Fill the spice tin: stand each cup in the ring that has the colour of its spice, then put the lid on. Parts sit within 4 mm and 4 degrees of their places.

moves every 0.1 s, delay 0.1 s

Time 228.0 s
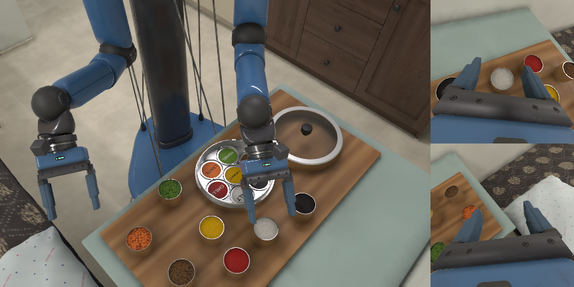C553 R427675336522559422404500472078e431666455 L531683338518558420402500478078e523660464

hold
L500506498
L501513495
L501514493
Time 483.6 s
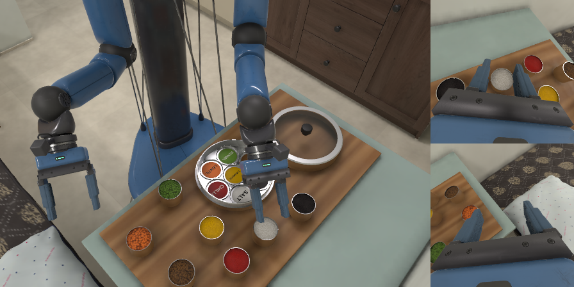C553 R427675336522559422404500472078e431666455 L531683338518558421402501478047e523660464

hold
hold
hold
hold
L500506498
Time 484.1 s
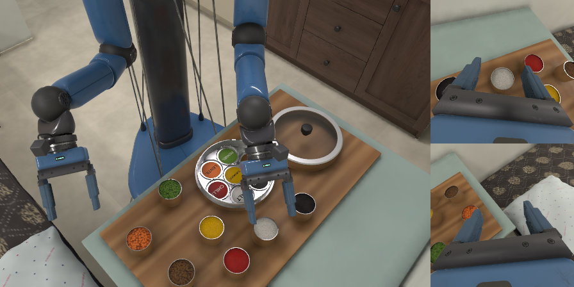C553 R427675336522559422404500472078e431666455 L531683338518558420402501478078e523660464

L501513495
L501514494
L501512494
L501509496
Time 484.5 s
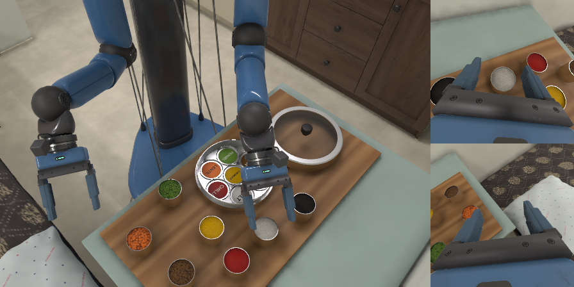C553 R427675336522559422404500472078e431666455 L531687336518558421402501478078e523659462

L501506498500500501467
L500503499
L500502499500500500500
hold
